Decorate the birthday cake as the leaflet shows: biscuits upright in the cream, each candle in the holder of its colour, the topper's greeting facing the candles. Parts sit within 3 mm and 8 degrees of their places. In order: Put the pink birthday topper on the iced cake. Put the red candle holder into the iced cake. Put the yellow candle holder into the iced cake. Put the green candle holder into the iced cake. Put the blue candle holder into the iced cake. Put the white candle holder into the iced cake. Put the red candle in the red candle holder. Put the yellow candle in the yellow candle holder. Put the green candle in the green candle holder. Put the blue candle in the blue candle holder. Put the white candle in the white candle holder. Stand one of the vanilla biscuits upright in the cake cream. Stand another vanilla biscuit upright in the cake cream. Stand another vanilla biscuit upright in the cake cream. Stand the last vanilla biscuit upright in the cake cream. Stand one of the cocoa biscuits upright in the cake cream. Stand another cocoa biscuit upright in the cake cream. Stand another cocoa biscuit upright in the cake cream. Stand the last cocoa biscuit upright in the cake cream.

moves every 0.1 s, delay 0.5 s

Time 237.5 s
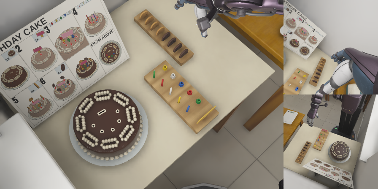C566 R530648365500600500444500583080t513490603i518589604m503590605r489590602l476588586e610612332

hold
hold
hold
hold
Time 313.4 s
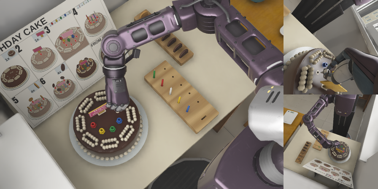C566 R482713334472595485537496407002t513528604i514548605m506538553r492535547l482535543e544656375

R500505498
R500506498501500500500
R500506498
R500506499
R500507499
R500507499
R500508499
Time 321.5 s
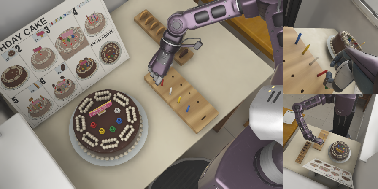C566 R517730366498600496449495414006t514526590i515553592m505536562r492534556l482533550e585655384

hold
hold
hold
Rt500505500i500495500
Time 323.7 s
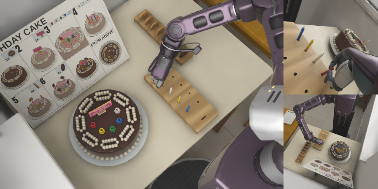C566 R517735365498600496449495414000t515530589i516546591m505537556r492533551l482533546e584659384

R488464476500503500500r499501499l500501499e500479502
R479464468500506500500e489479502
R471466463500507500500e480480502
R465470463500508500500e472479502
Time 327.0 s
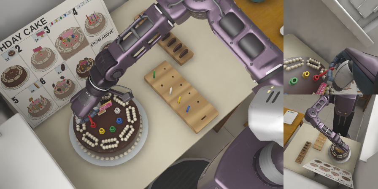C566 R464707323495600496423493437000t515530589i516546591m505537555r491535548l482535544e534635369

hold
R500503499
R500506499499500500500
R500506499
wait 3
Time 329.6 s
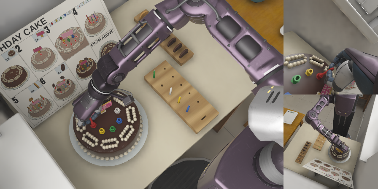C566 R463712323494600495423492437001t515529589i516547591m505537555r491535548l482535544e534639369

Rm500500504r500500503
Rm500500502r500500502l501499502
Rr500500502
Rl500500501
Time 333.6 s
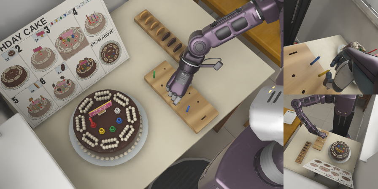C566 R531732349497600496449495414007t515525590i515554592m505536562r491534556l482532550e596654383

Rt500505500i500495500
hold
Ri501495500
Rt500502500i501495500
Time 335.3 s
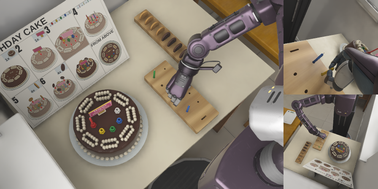C566 R531735349497600496448495414000t515530589i516546591m505537559r492534552l482533547e595655383

R495471496
R485463492500498500500
R471460485500496500500e477483505
R459461479500494500500e460481507
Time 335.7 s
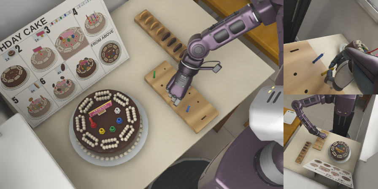C566 R531735349497600496448495414000t515530590i516546591m505537556r492533550l482533545e595655383

R452464475500493500500e448482505
R450468473500492500500e445486502
R448471473500491500500e442486498
R447474472499491500500e440489493
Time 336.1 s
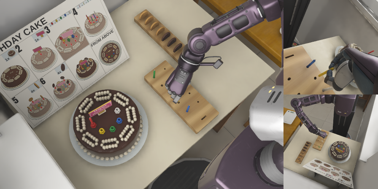C566 R529725348497600496449495414000t515530590i516546591m505538554r492534549l482534545e596651383

R446476471499491500500e438492488
R445478470500492500500e441495484
R446480471500493501500e444494480
R447485471500494501500
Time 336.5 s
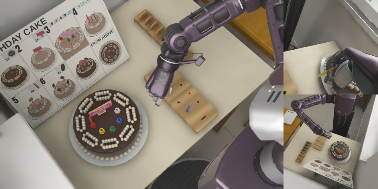C566 R511710339498600496458495409000t515530590i516546591m505538554r492534549l482534545e573643385

R449489473500495501500
R457496477500496501500
R470504483
R483510490
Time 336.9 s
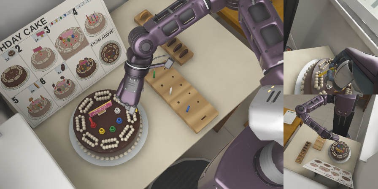C566 R491702328499600495468495405000t515530590i516546591m505538554r492534549l482534545e550640379

R493510496
R498507499
hold
R501501499
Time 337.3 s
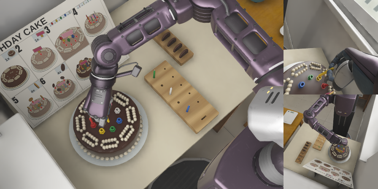C566 R473698319499600494475494403000t515530590i516546591m505538554r492534549l482534545e534642370

hold
hold
hold
hold
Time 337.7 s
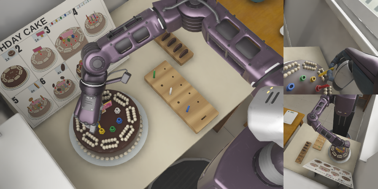C566 R470701317499600494475494403000t515530590i516546591m505538554r492534549l482534545e533644368

R500504499
R501508500
R501511500500500501500e499504500
R501511500
R501510499
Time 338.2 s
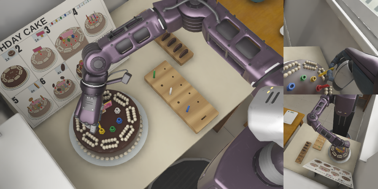C566 R470702317499600495475494403000t515530590i516546591m505538554r492534549l482534545e533644369

R500510498
R500506499
R500503499
hold
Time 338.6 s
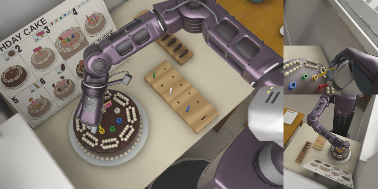C566 R470705318498600494475494403000t515530590i516546591m505538554r492534549l482534545e533646369

hold
hold
R500503498
R500506498
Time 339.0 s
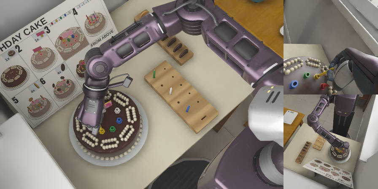C566 R470708318498600494475494403000t515530590i516546591m505538554r492534549l482534545e533647368

R501506498
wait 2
R500500499
hold
R500501499
R500503499
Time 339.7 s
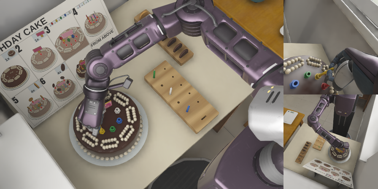C566 R470710318498600494475494403000t515530590i516546591m505538554r492534549l482534545e533649368

R500504499
R500504499
R500503499
hold
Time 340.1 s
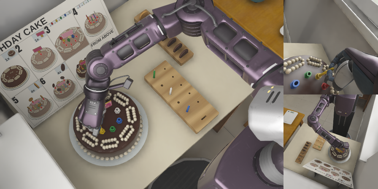C566 R470710318498600494475494403000t515530590i516546591m505538554r492534549l482534545e533649368

R500500499501500501500
hold
hold
hold
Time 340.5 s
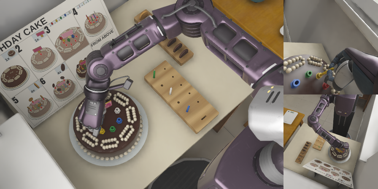C566 R470711318498600494475494403000t515530590i516546591m505538554r492534549l482534545e533650368

Rt500502499i500498499
Rt499500500i500499500
Rt500498500i500502500
Rt500496500i500504500
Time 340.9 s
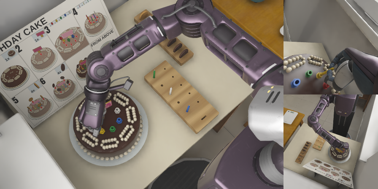C566 R470711318497600495475494403000t515530590i516546591m505538554r492534549l482534545e533650368

Rt501496500i500504500
Rt500498500i499505500m500500501r500500501l500500501
Rm500499504r500500502
Rm500499506
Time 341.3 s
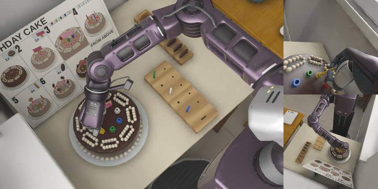C566 R470711318497600495475494403000t514529590i516547592m505538554r492534549l482534545e533650368

Rm500499506r500501503l500500501
Rr500500503l500500501
Rt500500501m500500502r500500503l500500501
Rl500500501
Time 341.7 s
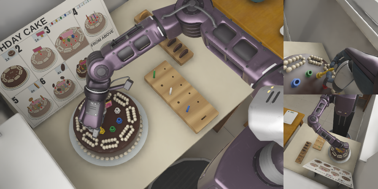C566 R470711318497600495475494403006t515526590i515552592m505537556r492534550l482534545e533650368

Rr500500502l500500501
Rl500500501
Rm500500501l500500501
R501500498r500499501l501499503
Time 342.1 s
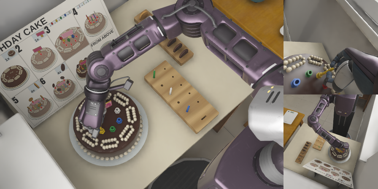C566 R470711318497600495475494403006t515526591i515553592m506536562r492534554l481534547e533650368

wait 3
R500493499t500499500
R501486500
R504481504
R509483511e513487510
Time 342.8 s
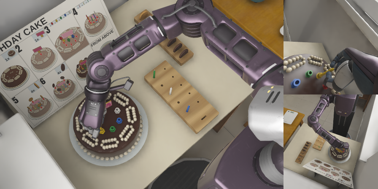C566 R470712318497600495475494403006t515526591i515553592m506536563r492533556l482533550e533650368

R518489524500501501500e523491517
R527497535500501502500e534496522
R532504544501502503500e544501524
R535510547501502503500e547507522
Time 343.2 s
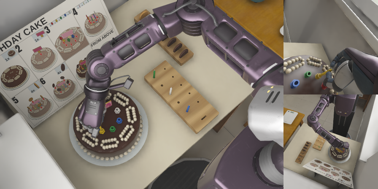C566 R471709318497600495475494403006t514526591i515553592m506536563r492533556l482533550e533649369

R535515547502502503500e548508519
R535517547502502503500e546510515
R534519546502502504500e546510512
R534519546502502504500e545511509
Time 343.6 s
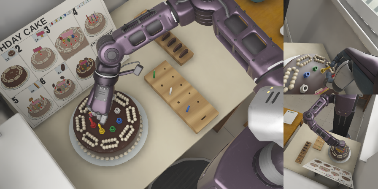C566 R478705328495600495474494404006t514525591i515553592m506536563r492533556l482533550e541645374

R534521546502502504500e541514505
R533521546502502503500e536511503
R532522543502502502500
R528522538501502502500
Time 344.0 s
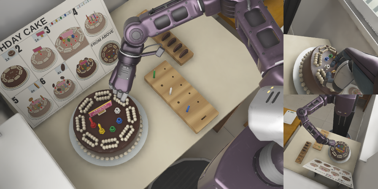C566 R490711346490599497471494404006t514525591i515553592m506536563r492533556l482533550e558648382

R520519528
R513517517
R506513507
R502509502
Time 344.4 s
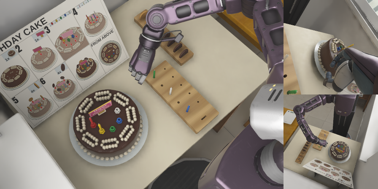C566 R504720366484599500469495405006t514525591i515553592m506536563r492533556l482533550e576653384

hold
hold
R499500499
hold
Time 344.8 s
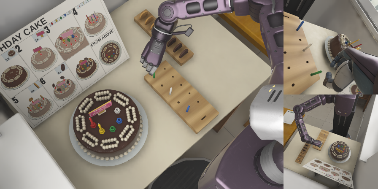C566 R510726374483599500468494405007t514525591i515553592m506536563r492533556l482533550e580657384

hold
R500502497
R501505495
R501508495
R501510496
R500512497
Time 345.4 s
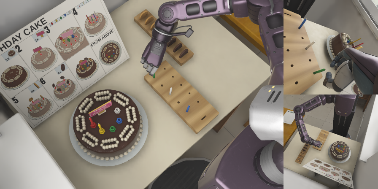C566 R510728374483599500468495405007t514525591i515553592m506536563r492533556l482533550e580658384

R500513498
R500511499
R500508499
R500504499
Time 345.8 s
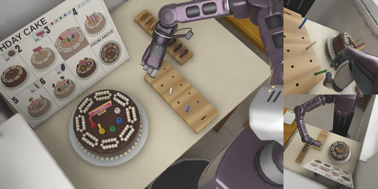C566 R510730373483599500468494405007t514525591i515553592m506536563r492533556l482533550e580659384

hold
hold
hold
Rt500505500i500495500
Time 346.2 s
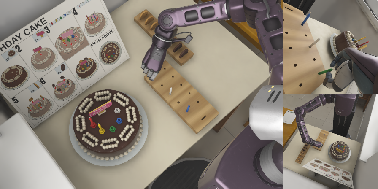C566 R510734373483599500468494405007t514525591i515553592m506536563r492533556l482533550e579662383

hold
Ri501495500
Rt500503500i501495500
Ri501495500
Rt500499499i500499499
Rt500502497i500498497m500500498r500500498l500500498
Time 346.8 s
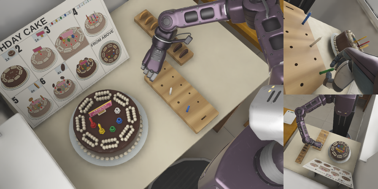C566 R510735373483599500468495405005t514526591i515552592m506536563r492533556l482533550e579663383

Rt501503497i500497497m500500497r500500497
Rt501505498i501496499
Rm500500497r500500497l501500498
Rm500500497
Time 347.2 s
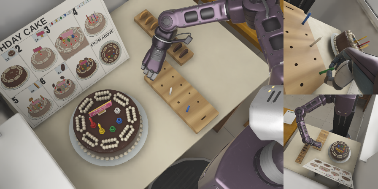C566 R510735373483599500468495405000t514530591i516547592m506536563r492533556l482533550e579663383

Rr500500498l501500498
Ri500496498m500500497r500500498l500500498
R500498499
R500493499
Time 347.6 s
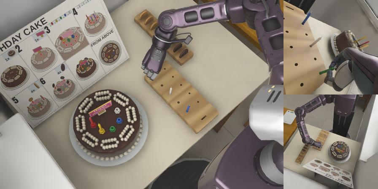C566 R510735373483599500468495405000t515530590i516546591m506536560r492533553l482533548e579663383

R500486499m500501499r500501499l500501499e503490502
R500480495e504486503
R500477489
R497474475500499499500
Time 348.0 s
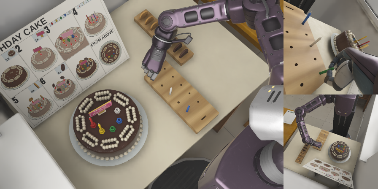C566 R510735373483599500468495405000t515530590i516546592m506536557r492533551l483533546e579663383

R493471463m500500499r499501499l500501499
R486469454500498500500
R480468451500497500500e485481502
R474468451500497500500e475480501
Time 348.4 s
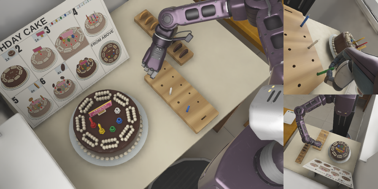C566 R510731373483599500468495405000t515530590i516546592m506537555r492534550l482534545e580660384

R471469453500497500500e468482499
R468470453e462483497
R467472454499497500500e457483493
R464474454
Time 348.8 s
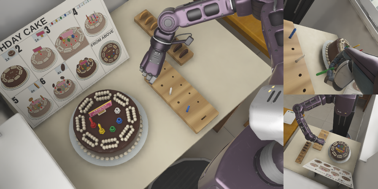C566 R507719359484599500469495405000t515530590i516546592m506537554r491535549l482535544e579652385

R463476454499498500500
R464481457500498500500
R468487461e459490483
R476497471
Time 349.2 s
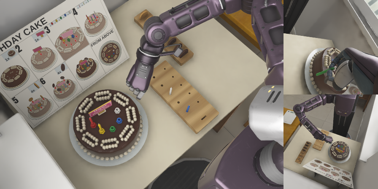C566 R498709344484599500472496404000t515530590i516546592m506537554r491535549l482535544e569647384

R485505481500500501500
R494510491
R498509496
hold
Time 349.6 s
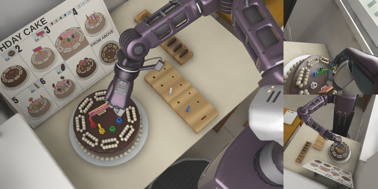C566 R485701327484599499475495403000t515530590i516546592m506537554r491535549l482535544e552642379

hold
hold
R500503499498500500500
R500507500497500501500
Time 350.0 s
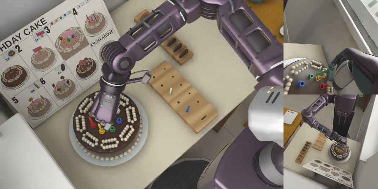C566 R478701319484599499476495403000t515530590i516546592m506537554r491535549l482535544e543641375

R500510500496500501500
R500510500496500501500
R500509499t500503499i501496497
R500508499
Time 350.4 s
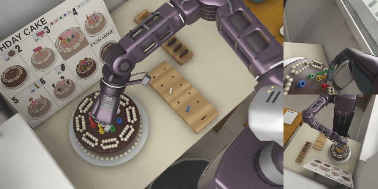C566 R478703319484599499476495403000t515530590i516546592m506537554r491535549l482535544e542642375

R500505499
hold
hold
hold
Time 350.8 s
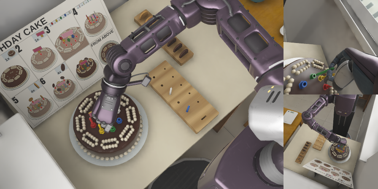C566 R478706319483598493476489404000t515530590i516546591m506537554r491535549l482535544e544648376

R500500499
R500501500
hold
R500502500
R500504499
R500505499
R500504498
